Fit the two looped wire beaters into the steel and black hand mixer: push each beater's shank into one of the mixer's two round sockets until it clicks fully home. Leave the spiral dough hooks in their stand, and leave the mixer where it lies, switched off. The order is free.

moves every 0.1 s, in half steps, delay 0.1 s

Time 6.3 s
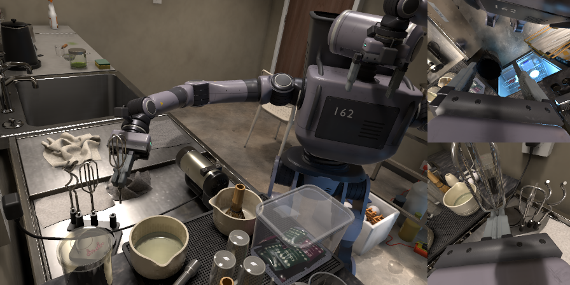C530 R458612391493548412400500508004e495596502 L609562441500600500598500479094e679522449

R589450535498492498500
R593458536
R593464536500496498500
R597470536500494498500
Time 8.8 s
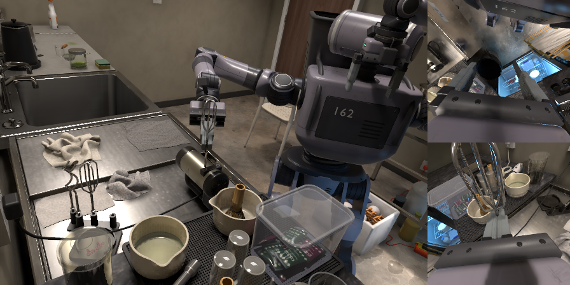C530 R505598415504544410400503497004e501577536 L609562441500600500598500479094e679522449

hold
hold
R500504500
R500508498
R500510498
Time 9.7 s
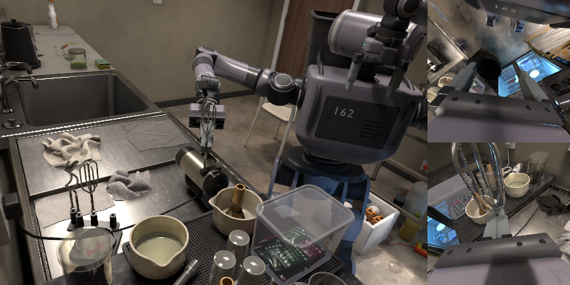C530 R505600415503542409400503498004e501577536 L609562442500600500598500479094e679522449

R502524498
R502528498
R498502498500500500500
R500502500504500498500
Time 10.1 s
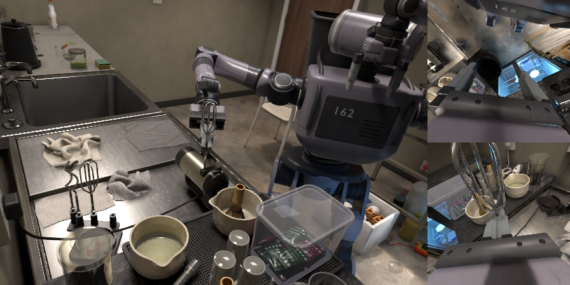C530 R505600415503541409400502498004e501576536 L609562442500600499598500479094e679522449

hold
hold
hold
hold
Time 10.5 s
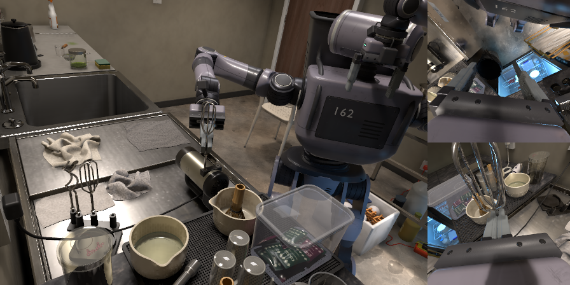C530 R505600415504542409400503498004e501577536 L609562442500600500598500479094e679522449

R500500500504498500500
R500498500
hold
hold
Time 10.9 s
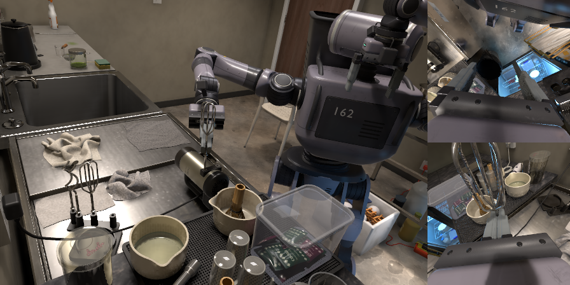C530 R505600414504543410400504497004e501577536 L609562441500600500598500479094e679522449

hold
hold
hold
R500500500502500502516
hold
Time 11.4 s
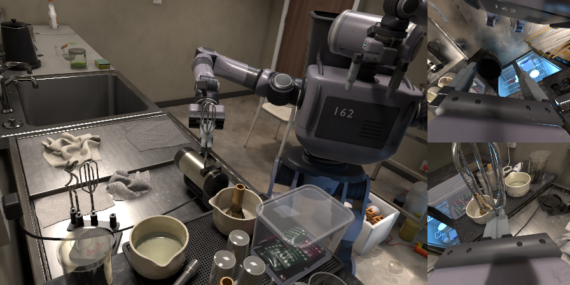C530 R505600414504543410400504497004e501577536 L609562441500600500598500479094e679522449

hold
hold
R500502502
hold
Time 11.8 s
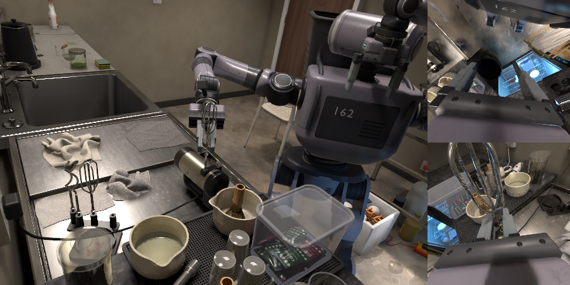C530 R505600414504543410400503497020e501577536 L609562441500600500598500479094e679522449

R500500504
R499492518
R499482538500500500512
R498478552502502500500
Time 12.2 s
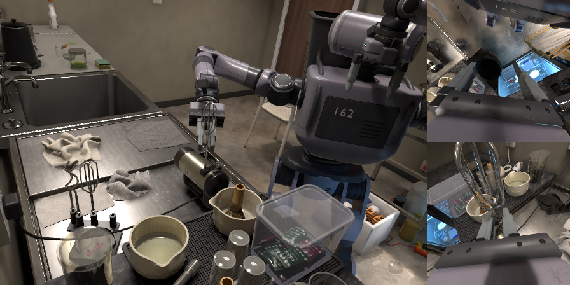C530 R505599417504544410400503497020e501576538 L609562441500600500598500479094e679522449

R492482553
R460504529504504502500
R426528500506506501500
R408544476506506501500
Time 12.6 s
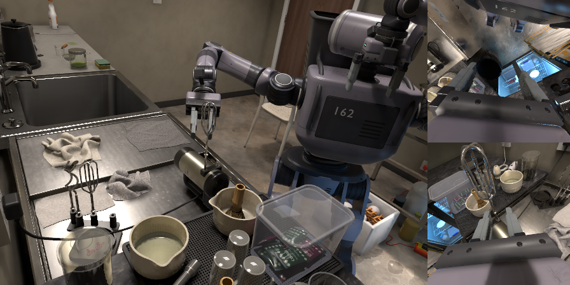C530 R499597425501546411400502500032e506574546 L609562442500600500598500479094e679522449

R405548464504506502500
R406546460504506502500
R406546456504508502500
R406546456502510502500
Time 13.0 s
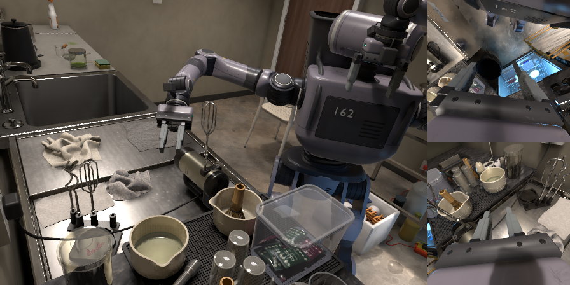C530 R480607417498549413400502504032e501579536 L609562442500600500598500479094e679522449

R406546454502510502500
R406546454502510502500
R406546454504510500500
R408542455502512502500
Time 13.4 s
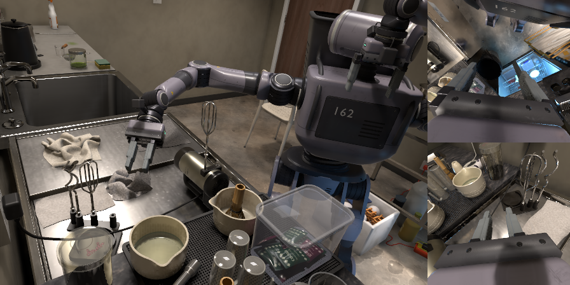C530 R460617407492550414400501510032e496586522 L609562441500600500598500479094e680522449

R412536457502512502500
R431528468502510502500
R448520476500510500500
R471510486
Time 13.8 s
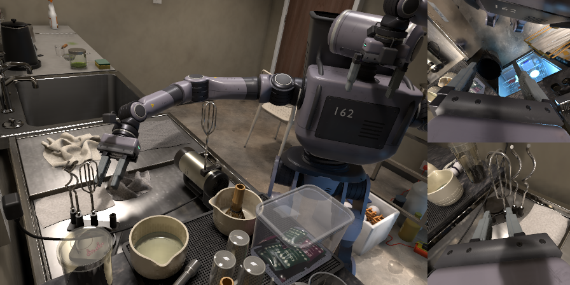C530 R444624399486552415401500517032e495593505 L609562441500600500598500479094e680522449

R490504495
hold
hold
R497510486502500502497
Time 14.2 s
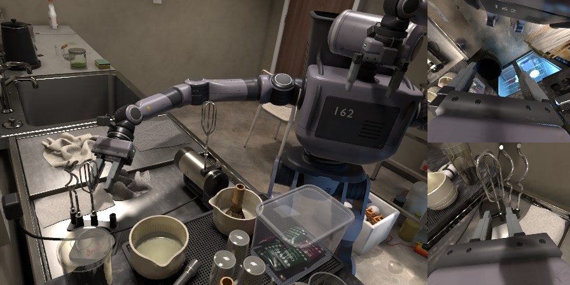C530 R442625398484551416402501519032e495595501 L609562441500600500598500479094e679522449

R494518474500500500493
R493522464500500500500
R491522465500500500490
R493520466
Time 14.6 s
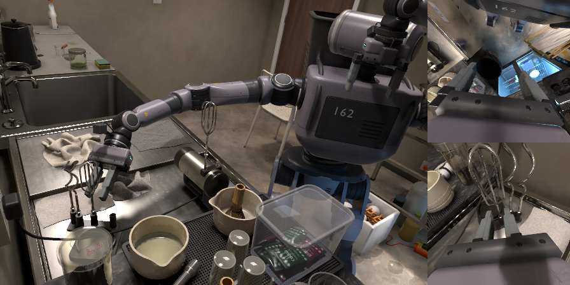C530 R441628392484552416402500518022e496597495 L609562441500600500598500479094e679522449

R494518474
R497510486
hold
hold
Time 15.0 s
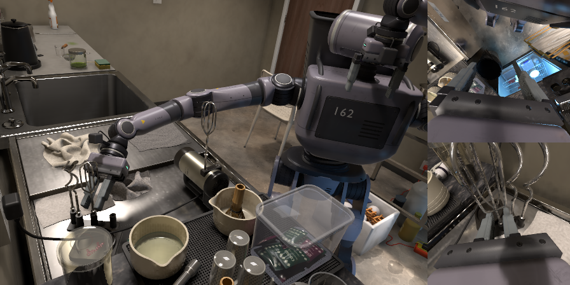C530 R440631388485551416402500518022e499599486 L609562441500600500598500479094e679522449

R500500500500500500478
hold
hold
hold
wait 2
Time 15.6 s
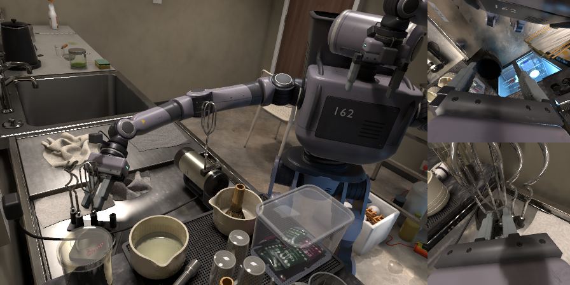C530 R440631388484551416402500518005e499599486 L609562441500600500598500479094e679522449

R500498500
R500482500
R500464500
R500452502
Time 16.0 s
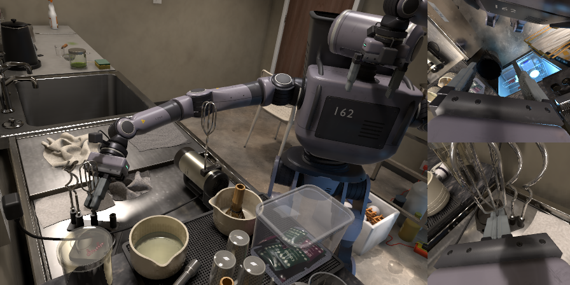C530 R440630388485551416402500518004e499599486 L609562441500600500598500479094e679522449

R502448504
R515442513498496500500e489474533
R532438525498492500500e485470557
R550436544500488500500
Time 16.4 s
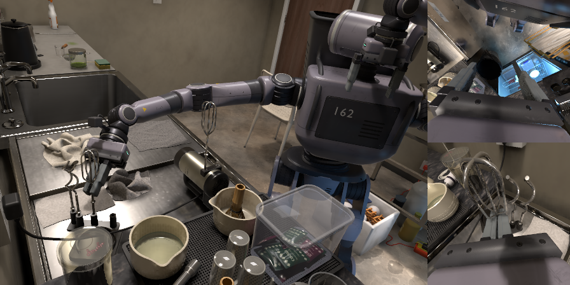C530 R441619389485551415402500517007e497594490 L609562441500600500598500479094e679522449

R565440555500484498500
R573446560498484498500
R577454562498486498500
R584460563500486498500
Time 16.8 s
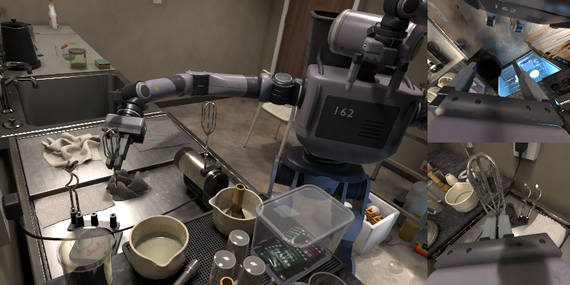C530 R453606400493550414400501508008e494589508 L609562441500600500598500479094e679522449

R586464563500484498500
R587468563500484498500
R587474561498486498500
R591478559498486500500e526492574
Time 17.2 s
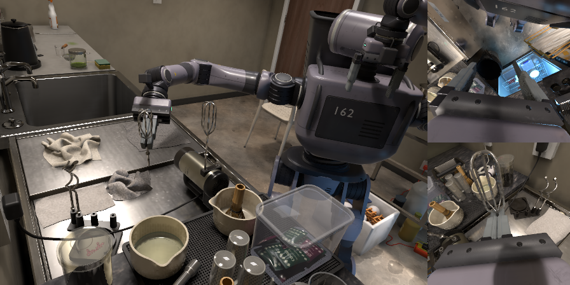C530 R470599414502550413400501498004e497584527 L609562441500600500598500479094e679522449

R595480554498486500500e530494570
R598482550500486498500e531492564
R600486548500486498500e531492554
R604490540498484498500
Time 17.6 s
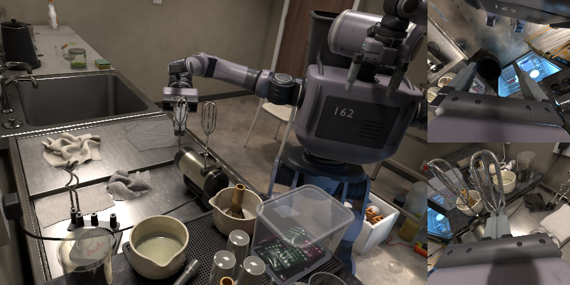C530 R490595426510549413401501489004e503582542 L609562441500600500598500479094e679522449

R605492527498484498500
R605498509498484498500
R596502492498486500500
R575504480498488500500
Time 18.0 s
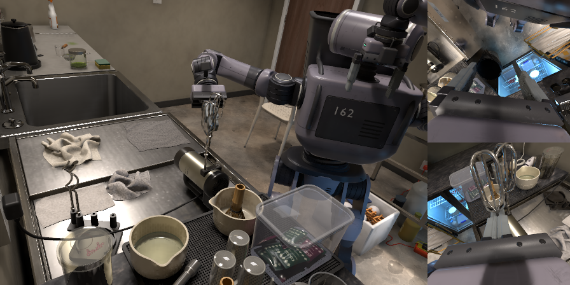C530 R512593432519548414402502479004e507581550 L609562442500600500598500479094e679522449

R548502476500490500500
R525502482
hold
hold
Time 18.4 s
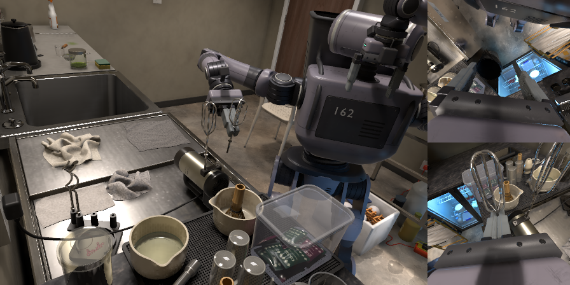C530 R523594429525548416404502472004e505580546 L609562441500600500598500479094e679522449

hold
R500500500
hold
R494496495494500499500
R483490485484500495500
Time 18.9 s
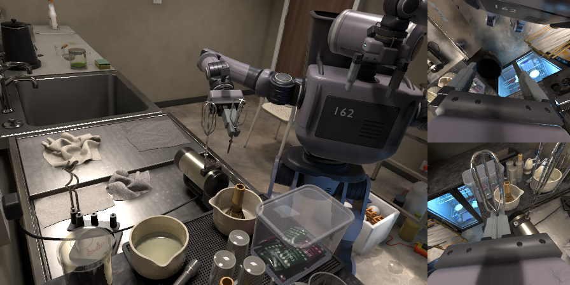C530 R523594428525547416404502472004e505580546 L609562441500600500598500479094e680522449

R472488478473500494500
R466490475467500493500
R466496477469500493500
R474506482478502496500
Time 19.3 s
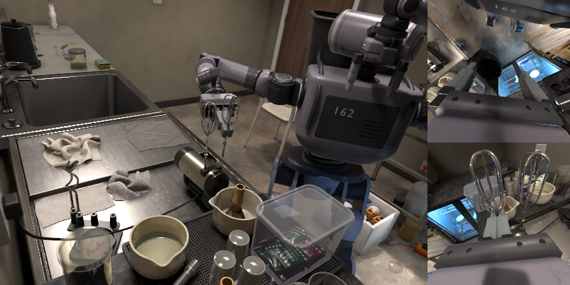C530 R517592424527529408404502472004e505583546 L609562441500600500598500479094e680522449

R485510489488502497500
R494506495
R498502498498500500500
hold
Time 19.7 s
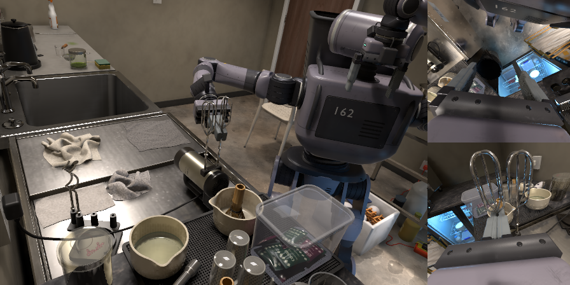C530 R514593421527521406404501473004e504588545 L609562441500600500598500479094e680522449

hold
hold
R502502500
R502506500
R500510500
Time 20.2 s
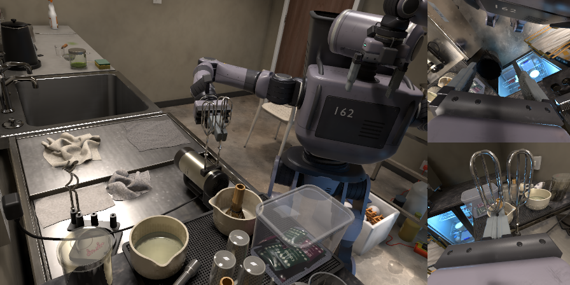C530 R515594421527520406404501473004e504588545 L609562441500600500598500479094e679522449

R500510500
R500510500
R500510500
R500514498
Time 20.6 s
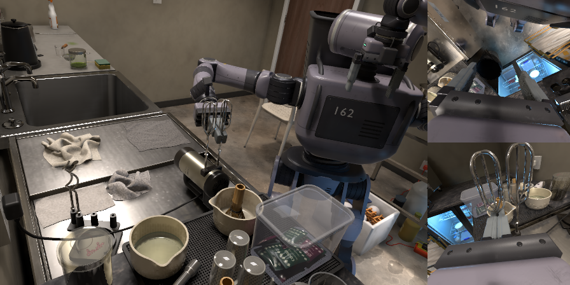C530 R515595421527520406404501473004e504588545 L609562442500600500598500479094e679522449

R500518498
R500522498
R500526498
R498502498
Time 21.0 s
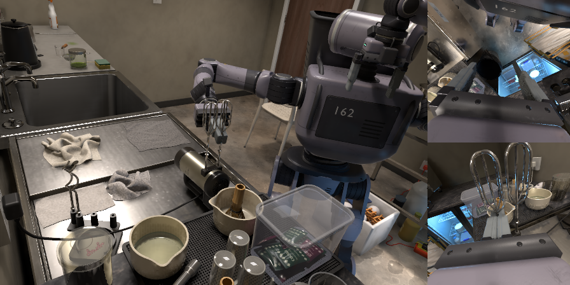C530 R515596422527518405404500473004e504589545 L609562442500600499598500479094e679522449

R496502498504500500500
hold
hold
hold
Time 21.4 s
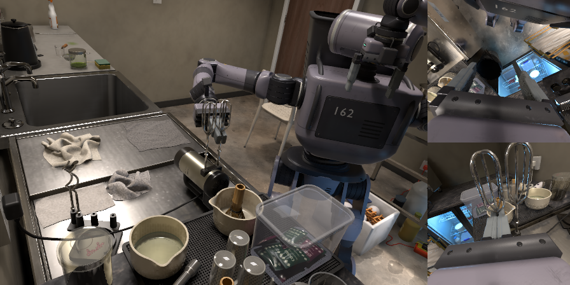C530 R515595421527519405404501473004e504589545 L609562442500600500598500479094e679522449

hold
R500500500504498502500
R500498500
R500498500504500502500
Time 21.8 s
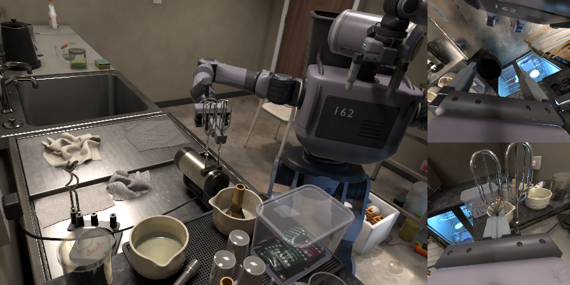C530 R515595421527520406404501472004e504589545 L609562441500600500598500479094e679522449

hold
hold
hold
R500500500
R500502500500500500516
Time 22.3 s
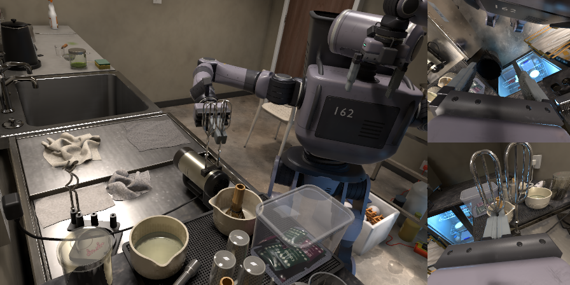C530 R515595421527520406404501473004e504588545 L609562441500600500598500479094e679522449

hold
hold
hold
R500502500
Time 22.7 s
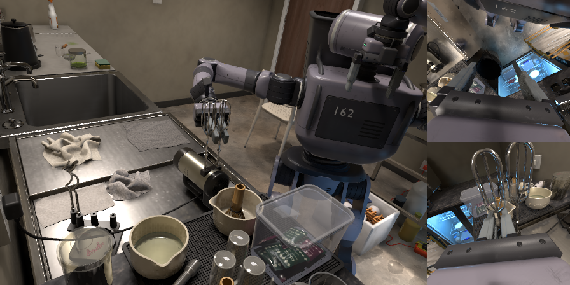C530 R515596421527520406404501473020e504588545 L609562441500600500598500479094e679522449

hold
R498500504
R494496521
R491490539500500500506
R486482551
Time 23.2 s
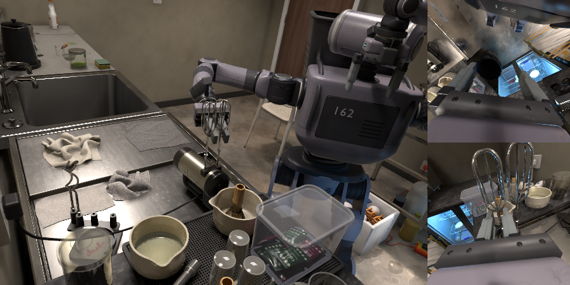C530 R514595423527521406404501473020e505588546 L609562441500600500598500479094e679522449

R485474555500500500521
R483458558
R485446557500500500509
R488448549
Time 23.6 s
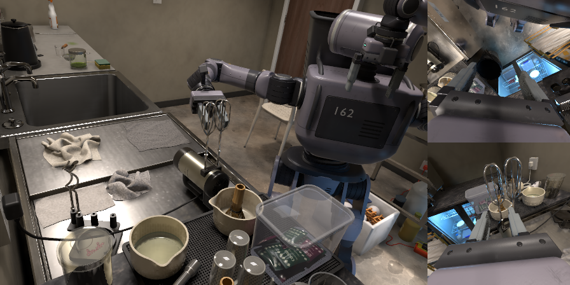C530 R511590434527520406404501473041e511591555 L609562441500600500598500479094e679522449

R491460537
R494480519
hold
hold
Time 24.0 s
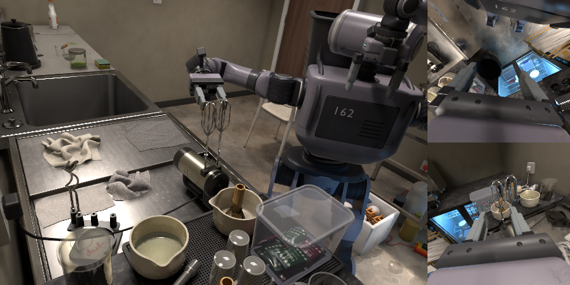C530 R509581442527520406404501473050e515591560 L609562441500600500598500479094e679522449

hold
hold
hold
hold
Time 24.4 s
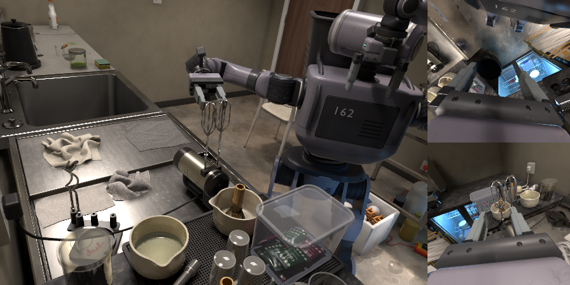C530 R508581442527520406404501473050e515591560 L609562441500600500598500479094e679522449

hold
hold
hold
hold
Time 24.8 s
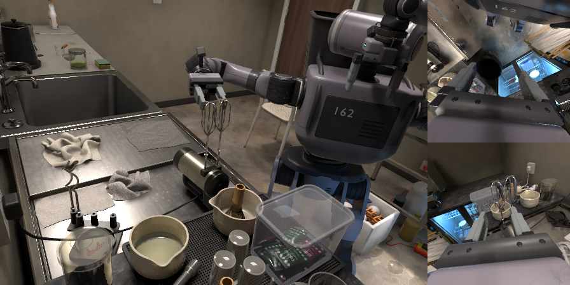C530 R508581442527520406404501473050e515591560 L609562441500600500598500479094e679522449

done
